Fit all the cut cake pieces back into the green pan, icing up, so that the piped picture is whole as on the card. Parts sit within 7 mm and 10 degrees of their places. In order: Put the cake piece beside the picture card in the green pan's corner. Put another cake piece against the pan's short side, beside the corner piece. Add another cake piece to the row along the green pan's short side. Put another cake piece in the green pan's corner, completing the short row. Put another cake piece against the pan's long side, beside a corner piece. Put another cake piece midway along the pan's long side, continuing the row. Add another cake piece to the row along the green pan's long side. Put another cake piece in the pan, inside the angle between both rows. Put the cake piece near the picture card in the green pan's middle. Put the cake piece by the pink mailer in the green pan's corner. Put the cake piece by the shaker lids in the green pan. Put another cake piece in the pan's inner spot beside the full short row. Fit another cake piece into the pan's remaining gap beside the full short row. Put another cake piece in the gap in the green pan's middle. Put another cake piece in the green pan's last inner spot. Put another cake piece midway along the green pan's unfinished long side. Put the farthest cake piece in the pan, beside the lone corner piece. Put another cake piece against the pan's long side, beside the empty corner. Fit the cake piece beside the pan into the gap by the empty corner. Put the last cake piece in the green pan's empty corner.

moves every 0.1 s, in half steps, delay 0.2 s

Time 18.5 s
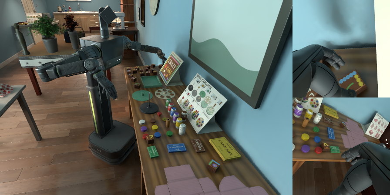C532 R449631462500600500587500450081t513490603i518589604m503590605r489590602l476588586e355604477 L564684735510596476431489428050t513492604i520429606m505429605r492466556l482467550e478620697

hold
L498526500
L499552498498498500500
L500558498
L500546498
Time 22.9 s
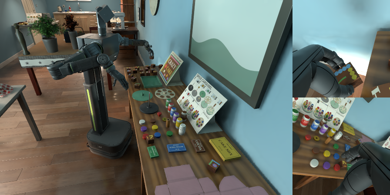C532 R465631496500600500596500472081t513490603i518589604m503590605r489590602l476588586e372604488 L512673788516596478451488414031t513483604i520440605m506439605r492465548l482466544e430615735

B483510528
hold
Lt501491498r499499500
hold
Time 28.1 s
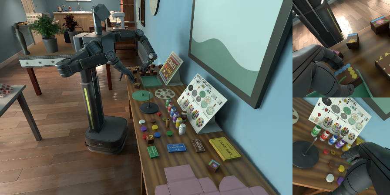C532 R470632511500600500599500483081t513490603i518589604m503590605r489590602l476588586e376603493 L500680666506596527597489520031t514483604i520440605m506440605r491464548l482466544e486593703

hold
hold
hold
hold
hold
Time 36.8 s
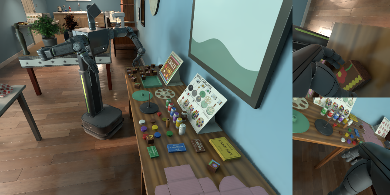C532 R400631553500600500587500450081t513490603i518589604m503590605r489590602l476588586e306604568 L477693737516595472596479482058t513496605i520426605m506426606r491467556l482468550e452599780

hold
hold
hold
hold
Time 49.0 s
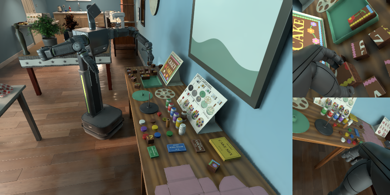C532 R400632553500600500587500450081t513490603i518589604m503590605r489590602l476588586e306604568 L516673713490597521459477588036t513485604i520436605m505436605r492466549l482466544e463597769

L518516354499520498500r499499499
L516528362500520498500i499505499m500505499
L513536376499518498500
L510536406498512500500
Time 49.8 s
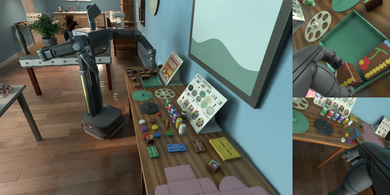C532 R400632552500600500587500450081t513490603i518589604m503590605r489590602l476588586e305605568 L521680671494597522477477595036t512485604i520437605m506437605r491465547l482466544e478602737

Lt501492499i500504500m500503500r500499500
hold
hold
hold
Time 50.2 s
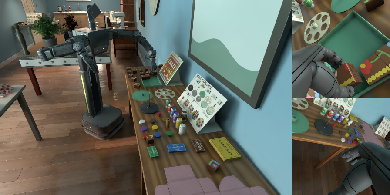C532 R400631552500600500587500450081t513490603i518589604m503590605r489590602l476588586e305605568 L521681671494597522478477595036t513485604i520437605m506437605r491464548l482466544e478603736

hold
L499498504
hold
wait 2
L497514503
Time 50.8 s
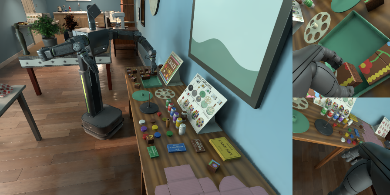C532 R400632552500600500587500450081t513490603i518589604m503590605r489590602l476588586e305605568 L521681671494597522478477595036t513485604i520437605m506436605r491464548l482466544e478603736

L497530503500500498500e500510490
L497544503e502518482
L498550501
L493548504
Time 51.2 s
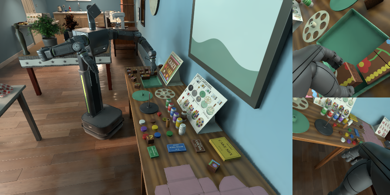C532 R400631552500600500587500450081t513490603i518589604m503590605r489590602l476588586e305604568 L521685671495597522477477595036t513485604i520437605m506436605r491464548l482466544e478604735

L490538506
L490524508
L492512506
hold
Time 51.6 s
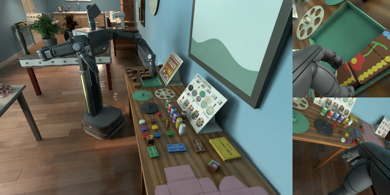C532 R400632552500600500587500450081t513490603i518589604m503590605r489590602l476588586e305604568 L520693672495597522477477595036t513485604i520437605m506436605r491464548l482466544e478608734

hold
hold
Lt501495499i499503499
L498496501t500498500i500501500m500501500
L498492501t500501500i500499500m500499500
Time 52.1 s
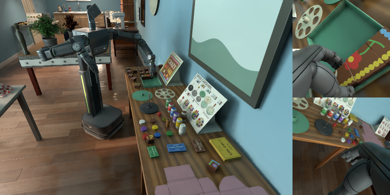C532 R400632552500600500587500450081t513490603i518589604m503590605r489590602l476588586e305604568 L520693672495597522477477595036t513485604i520437605m506437605r491464548l482466544e478608734

L500486502t500501500i500498500m500498500
L498472501t500502500i500498500m500498500
L495456505t500502500i500497500m500497500
L482430516t500506500i500495500m500494500r500501501l500500501
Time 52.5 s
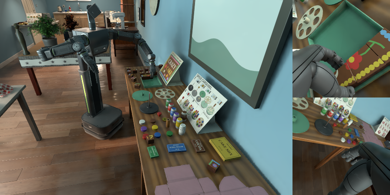C532 R400632552500600500587500450081t513490603i518589604m503590605r489590602l476588586e305604568 L520690672495597522477477595040t513487604i520435605m506434606r491464548l482466544e478607735

L462416532t500506500i500494500m500494500r500502503
L434430554500502500500r500501502l500501504e478448585
L408456575500504502500r500501506e464460602
L389480589500506502500i500499500l500500503e452476610
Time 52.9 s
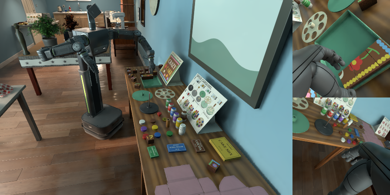C532 R400632552500600500587500450081t513490603i518589604m503590605r489590602l476588586e305604568 L514679676496597522477478595051t513492604i520429605m506429606r491466550l482466545e476599745

L379494595500506502500l500500502e435490618
L374498598499506504500e426500614
L374500600499506504500r500500501
L372500599501506504500l501500501
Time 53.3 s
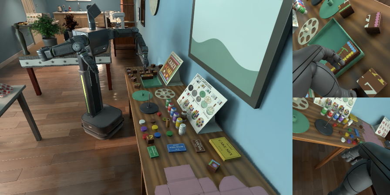C532 R400631553500600500587500450081t513490603i518589604m503590605r489590602l476588586e305604568 L495677692497598522480478596052t513493604i520428605m506428606r491466554l481467548e466596765

L372502599501506502500
L372510597501506502500
L374522598501506502500
L382534593501506502500l500501501
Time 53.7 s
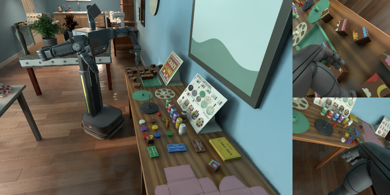C532 R400631553500600500587500450081t513490603i518589604m503590605r489590602l476588586e306604568 L473677709497598522484478596052t513493604i520428605m506428606r492466555l482467549e446598784

L394544584501506502500
L417542565e436480526
L442534544e466478513
L470520524500502502500
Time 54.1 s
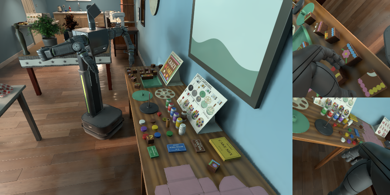C532 R399631553500600500587500450081t513490603i518589604m503590605r489590602l476588586e306604568 L455684723498598522487478597052t513493604i520428605m506428606r492466555l482467550e428597793

L488510509
hold
hold
hold
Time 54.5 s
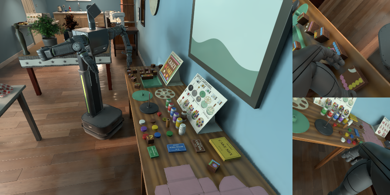C532 R400631553500600500587500450081t513490603i518589604m503590605r489590602l476588586e306604568 L451687726497598522488478597052t513493604i520428605m506428606r492466555l482468550e427595794

L499520504502500500500
L501538504e540504487
L501546504e545504484
L500540502e539506484
L498524500
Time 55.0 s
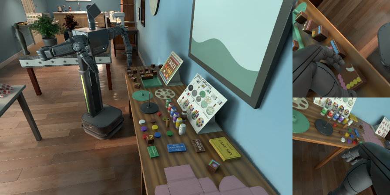C532 R399631553500600500587500450081t513490603i518589604m503590605r489590602l476588586e306604568 L451691727497597523488477597052t513493604i520428605m506428606r492466555l482468550e432596792

hold
hold
hold
hold
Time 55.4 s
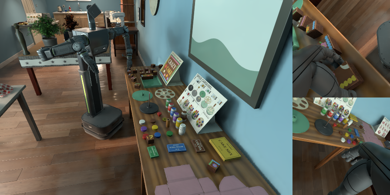C532 R400631553500600500587500450081t513490603i518589604m503590605r489590602l476588586e306604568 L451695727497597523488477597052t513493604i520428605m506428606r492466555l482468550e434597791

hold
hold
L500500500
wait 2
L500500500t500494500i500505500m500505500
hold
Lt500494500i500505500m500505500
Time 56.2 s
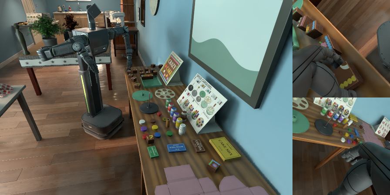C532 R400631553500600500587500450081t513490603i518589604m503590605r489590602l476588586e306604568 L452695727497597523488477597048t513491604i520430605m506430606r492466555l482468550e435597791

Lt500496500i500505500m500506500
Lt500496500i500505500m500506500
Lt500501500i500505500m500503500
Lt500498500i500501500
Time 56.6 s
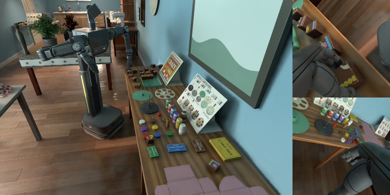C532 R400631553500600500587500450081t513490603i518589604m503590605r489590602l476588586e306604568 L452695727497597523488477597040t513488604i520435605m506435606r492466555l482468550e435597791

Lt500492500i500501500m499503499r500500499l500499498
Lt500489499i500501500r500500497l501500498
Li499504500m500504499
L500488500i499505499m500506498l501500498
L498466500i499506499r500500498
